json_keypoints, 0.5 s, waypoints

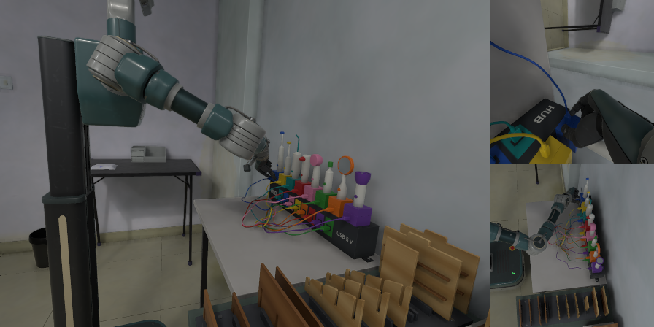R 647 123 120, 77 0 -64, -16 97 -20, 10, tips 20 32 124, 16 71 126, 7 44 66, -10 41 59, -22 40 53. Base. Camera 153 -820 355, 35 92 -17, 94 -34 6
{"arm": {"points": [555.1, 123.4, 196.2, 649.9, 108.5, 122.6, 645.0, 137.7, 116.5], "thumb": [20.4, 32.0, 123.5], "index": [15.8, 70.5, 126.0], "middle": [6.6, 43.8, 66.0], "ring": [-10.2, 41.3, 58.7], "little": [-21.7, 39.8, 53.0]}, "base": [0.0, 0.0, 0.000]}

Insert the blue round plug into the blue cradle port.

{"arm": {"points": [521.2, 130.8, 233.2, 608.7, 99.9, 154.2, 608.0, 142.7, 148.4], "thumb": [14.6, 20.7, 124.2], "index": [14.8, 72.5, 126.0], "middle": [6.6, 44.0, 74.2], "ring": [-10.2, 40.9, 64.1], "little": [-20.8, 39.4, 58.8]}, "base": [-0.2, 0.0, 0.000]}
